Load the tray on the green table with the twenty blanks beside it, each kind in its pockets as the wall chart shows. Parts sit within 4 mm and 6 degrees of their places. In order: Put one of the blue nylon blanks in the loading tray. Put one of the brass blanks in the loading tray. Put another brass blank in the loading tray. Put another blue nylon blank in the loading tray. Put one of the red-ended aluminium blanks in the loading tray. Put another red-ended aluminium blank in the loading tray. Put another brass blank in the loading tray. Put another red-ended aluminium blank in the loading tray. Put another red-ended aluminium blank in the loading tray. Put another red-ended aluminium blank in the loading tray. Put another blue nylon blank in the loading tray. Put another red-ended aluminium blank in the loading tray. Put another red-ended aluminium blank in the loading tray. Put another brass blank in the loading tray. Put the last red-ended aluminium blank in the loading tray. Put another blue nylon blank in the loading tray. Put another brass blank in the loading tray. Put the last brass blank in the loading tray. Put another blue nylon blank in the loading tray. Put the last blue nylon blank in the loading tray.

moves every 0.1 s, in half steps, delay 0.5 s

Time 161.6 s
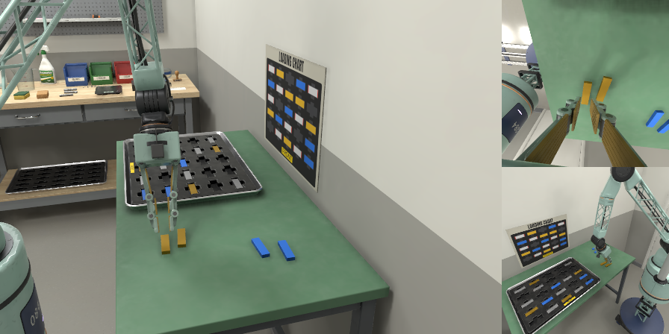C523 R437651494510587452598500522026e416462515

R500510500500500500503
R501520502
R501526502
R500522500
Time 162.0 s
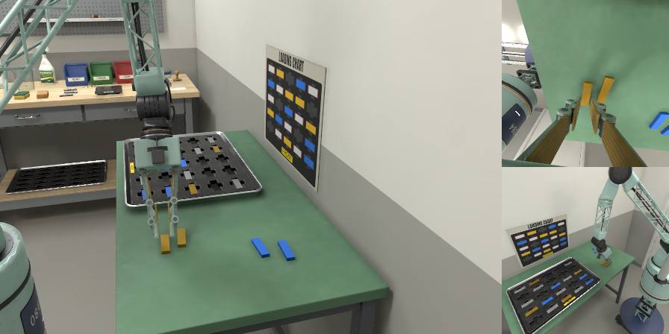C523 R437653494511587451598500522026e417464517

R500512500
hold
hold
hold
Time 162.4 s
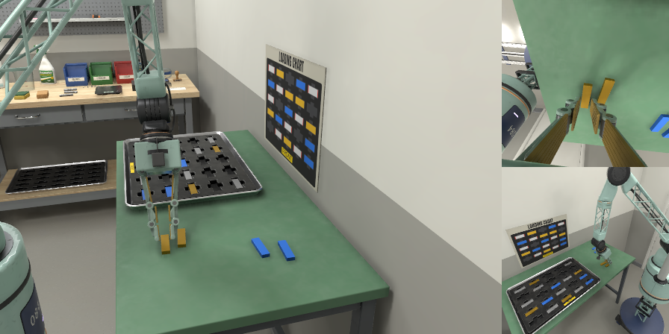C523 R437656494511586451598500522029e418467519

hold
R500500500500500500481
hold
hold
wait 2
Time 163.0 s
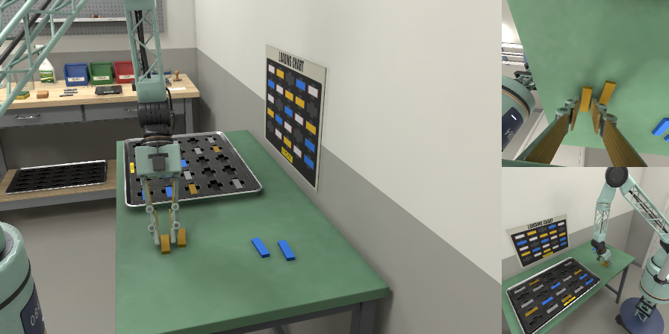C523 R437658494511587451598500522029e419468520

hold
R500492500
R498478501
R500458513
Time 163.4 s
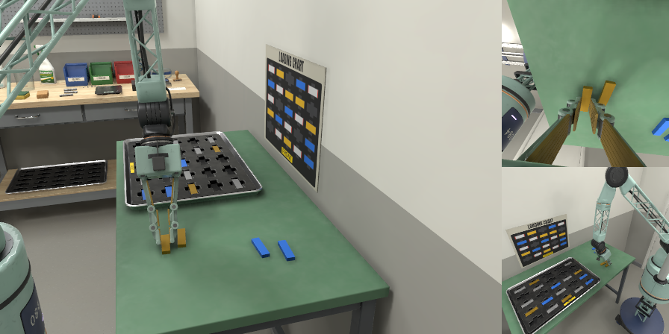C523 R437658494511587451598500522021e419468520

R503444532
R506444557
R509462587
R509480609498498501500
R510494615
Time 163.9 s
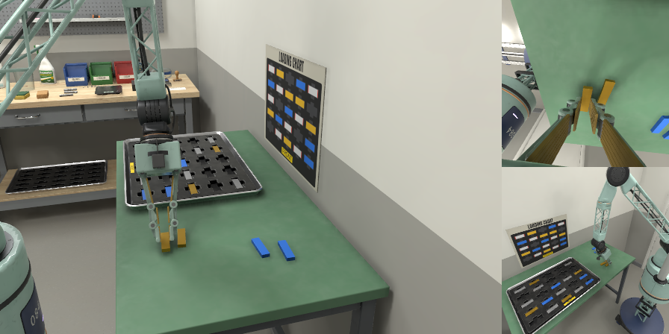C523 R437655494511587451598500522021e418466519

R510500615
R510502615504498498500
R510502615
R509502614502498499500
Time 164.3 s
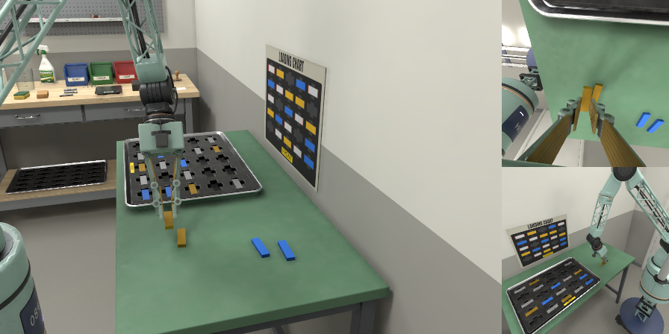C523 R438645508511587451598500522021e411460516

R510502615502498499500
R510502615
R512502615504498498500
R510504615504496498500
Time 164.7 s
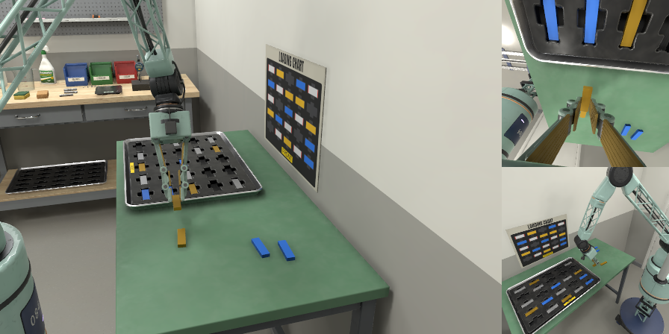C523 R440645532511586450597501523021e408466524

R510504615
R510502615
R510502615
R510502615502496499500
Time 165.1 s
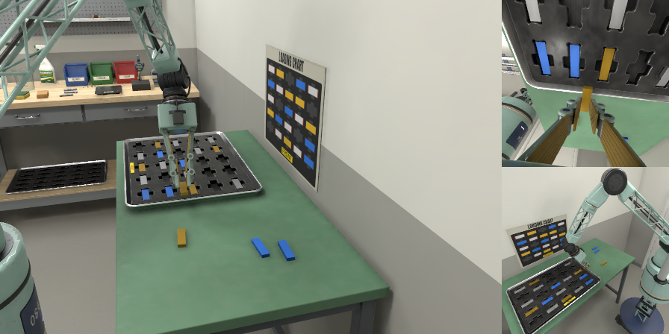C523 R442645559511586450597501523021e405477536

R512504615
R512504615
R510504615504498498500
R510504615
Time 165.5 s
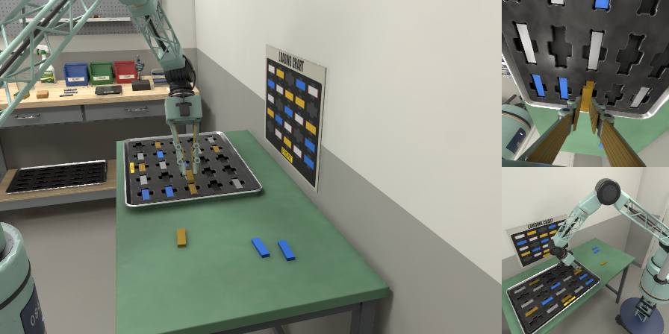C523 R444645580512586450597501524021e404486544

R509504609
R509506600503496496500
R509510591
R508520579
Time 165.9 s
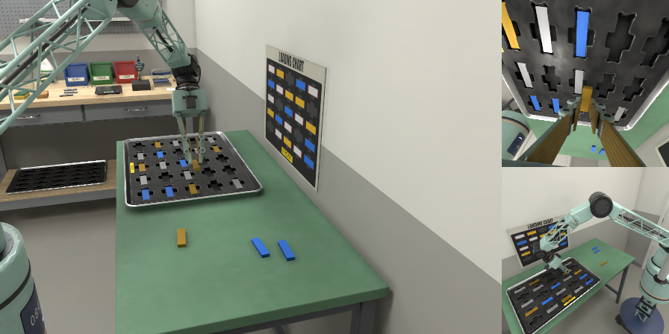C523 R446645604512586450597501525021e403502554

R507532564
R503534538
R502528517
R500516504
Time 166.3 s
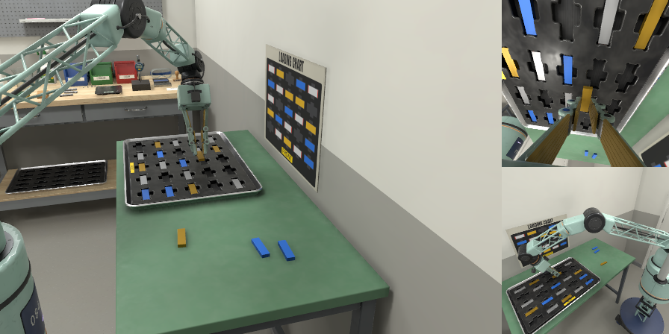C523 R447645626513586451596501527021e403522563

hold
hold
hold
R501506502
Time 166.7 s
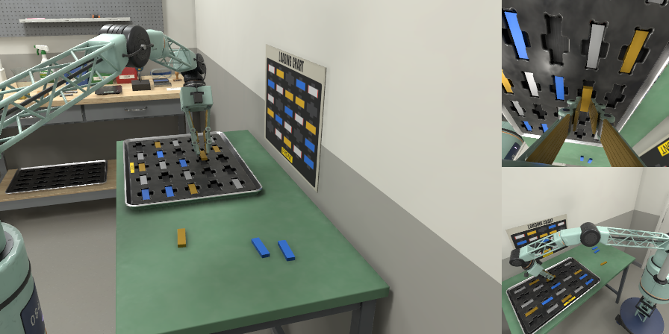C523 R448650637514586451596500527021e403544570

R501516502
R500526500
R500530500
R500520500
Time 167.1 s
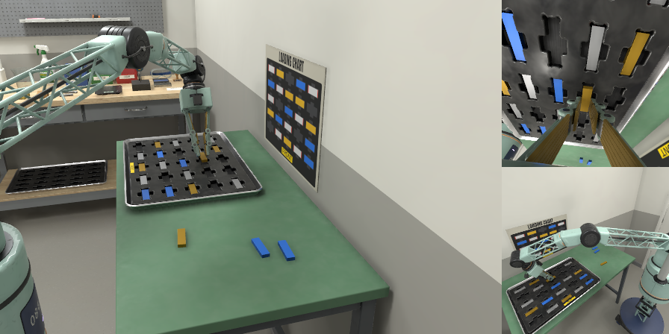C523 R448651637514586452596500527021e402545570

hold
hold
hold
hold
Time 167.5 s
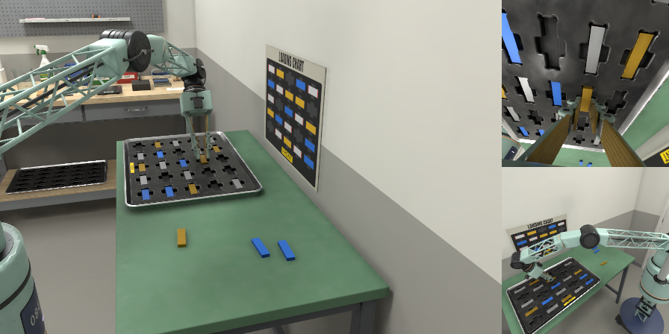C523 R448655638514586451596500527021e403548571

R500500500500500500510
R500500500500500500505
hold
hold
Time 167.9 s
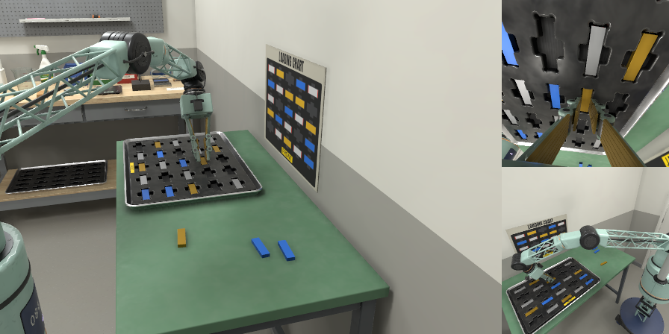C523 R448657638514586452596500527021e403549571

R500492500
R500476500
R500456491
R500444478
R499448453
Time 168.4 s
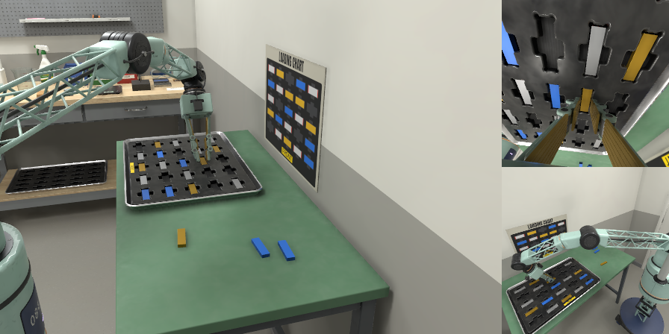C523 R448657638514586452596500527026e403549571

R499468429498502501500
R498484410498504501500
R500494400498504501500
R498494392496504502500
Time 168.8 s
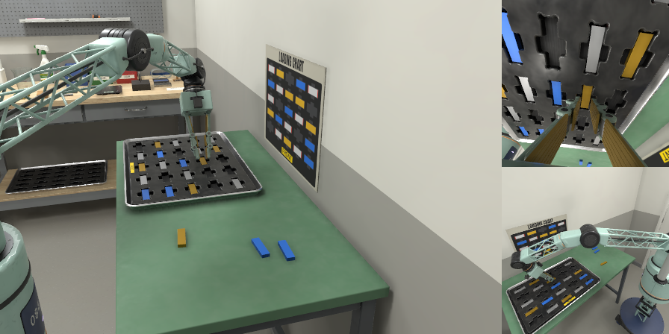C523 R448653637514586452596500527026e402545570

R497496390
R498498392496504502500
R498498392
R498498392496504502500
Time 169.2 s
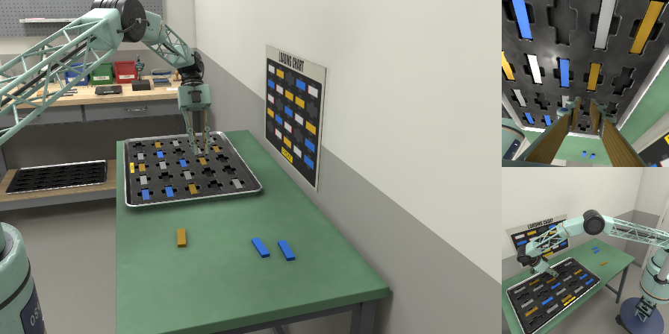C523 R448646624514586451596499527026e403522563

R495498391496504500500
R498498392496506500500
R498498392
R500498391496504502500
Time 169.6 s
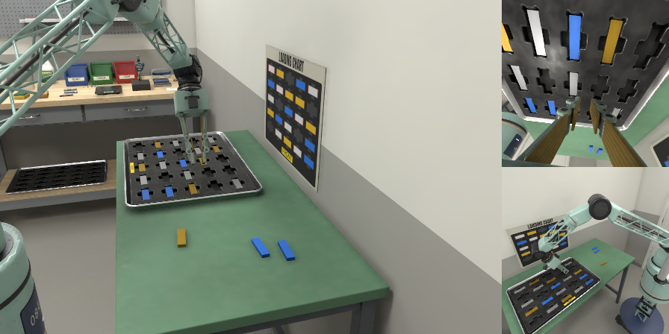C523 R448645601514586450597499525026e404503554

R498498392495504503500
R498500392494504501500
R498500392496504500500
R498500392496504500500
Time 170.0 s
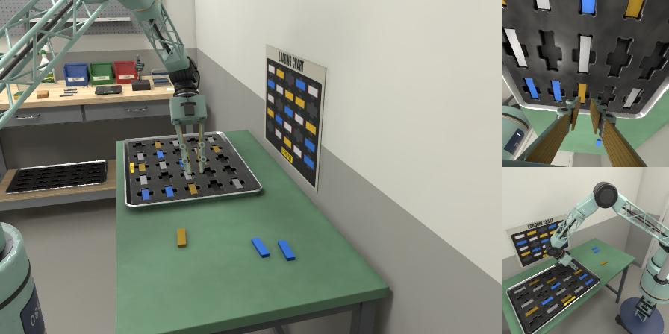C523 R448645575513585449597499523026e406486542

R500500391
R498500392496504500500
R498498392496504500500
R498500392494504501500
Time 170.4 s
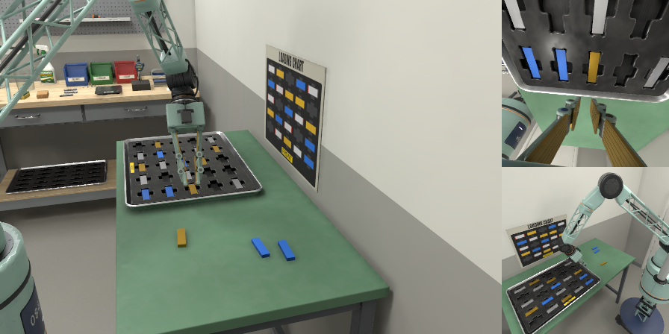C523 R448645552512584447598499521026e409477534

R500506391
R499516398496504500500
R499528420
R500534446
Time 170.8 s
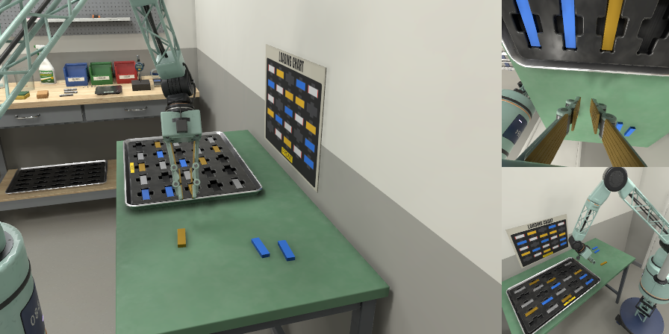C523 R447645529511584446598499519026e413469525

R502532472
R502522490
R500512500
hold
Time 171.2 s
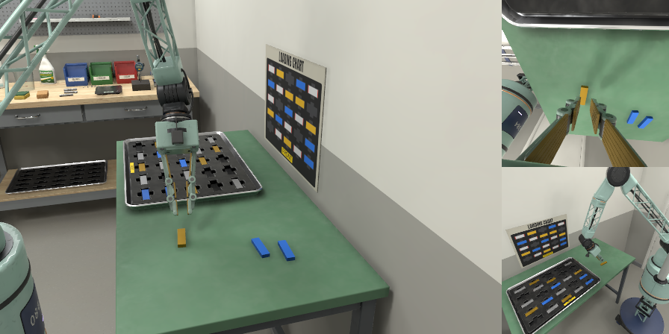C523 R447647508510583445599500516026e418467519

hold
R501510502500500500503
R500520500
R500526500
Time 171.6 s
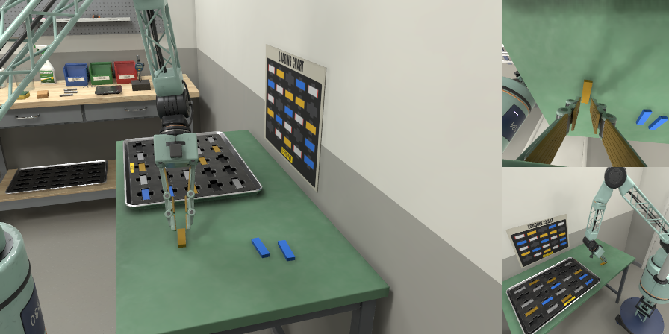C523 R447653502509582444599500516026e421470521

R500522500
R500512500500500500500
hold
hold
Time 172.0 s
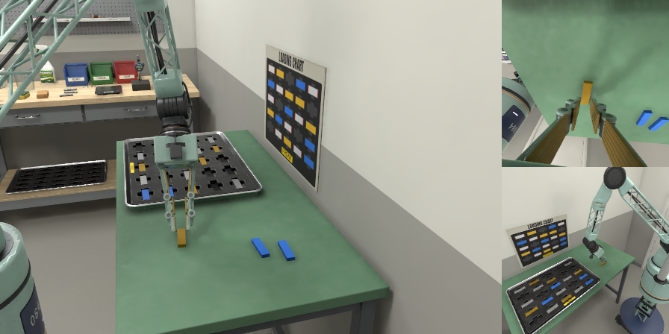C523 R447654502509582444599500516026e422472523

hold
hold
R500500500500500500481
hold
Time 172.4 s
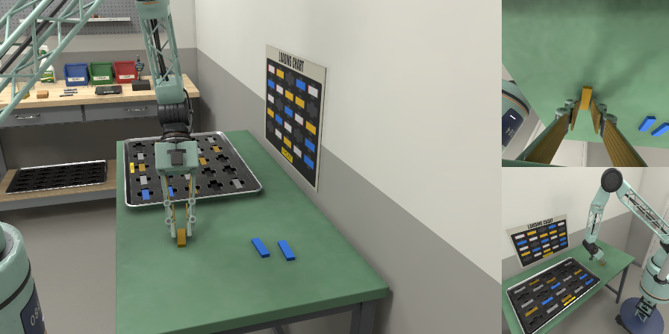C523 R447658502509582443599500516029e423475525

hold
hold
hold
hold
R501492502
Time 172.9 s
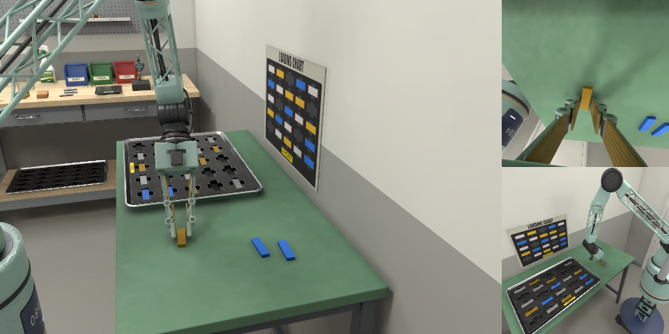C523 R447658502509582443599500516029e423475524

R501478502
R500458513
R502444530
R504444558498498501500
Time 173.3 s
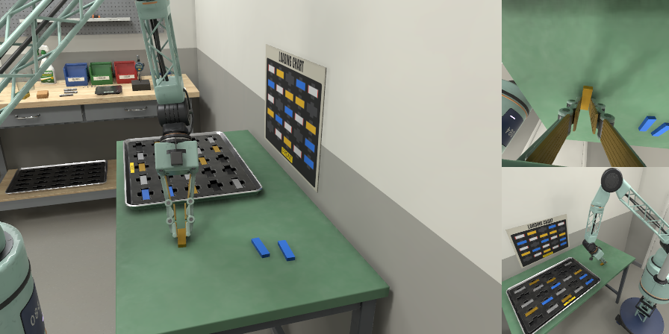C523 R447658502509582443599500516021e423475524

R509460585498498501500
R512480606498498501500
R513496612497496499500
R514502614
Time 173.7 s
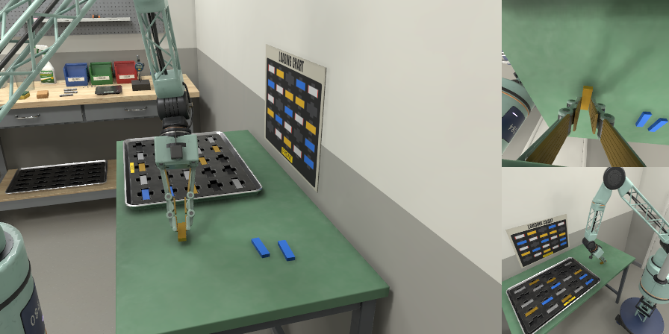C523 R447650505510582444599500516021e419469521

R512504615502496499500
R512502615502494499500
R511502613
R512504615502494499500
